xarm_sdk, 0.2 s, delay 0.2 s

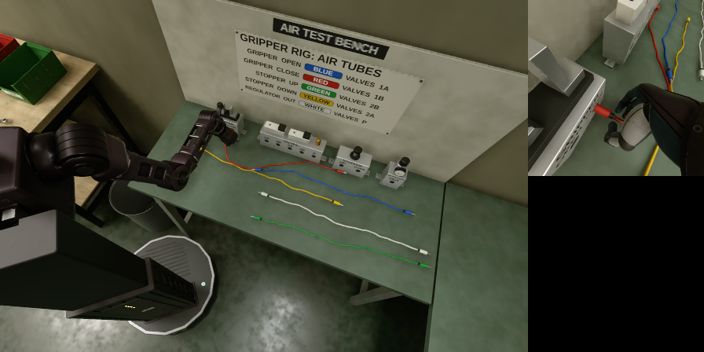R 358 -517 33, 50 8 -86, -59 -70 -41, 9, tips 14 24 91, 15 55 92, 6 37 62, -9 35 54, -18 33 50. Base. Camera -373 -424 1046, 44 -15 -89, -32 -95 1
arm.set_servo_cartesian([358.4, -516.9, 32.7, -154.9, -17.3, -48.3])
arm.set_gripper_position(97)
arm.move_thumb(14.1, 23.9, 91.0)
arm.move_index(14.7, 54.9, 91.8)
arm.move_middle(5.6, 36.7, 62.3)
arm.move_ring(-8.7, 34.7, 53.7)
arm.move_little(-18.1, 32.7, 50.3)
base.move(0.0, 0.0, 0.0)

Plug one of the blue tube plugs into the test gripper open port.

arm.set_servo_cartesian([342.9, -515.7, 59.3, -153.1, -20.5, -41.4])
arm.set_gripper_position(98)
arm.move_thumb(14.2, 24.0, 90.0)
arm.move_index(14.4, 54.5, 92.0)
arm.move_middle(5.6, 36.7, 62.4)
arm.move_ring(-8.8, 33.7, 55.4)
arm.move_little(-17.9, 32.6, 50.4)
base.move(0.1, -0.1, 0.0)
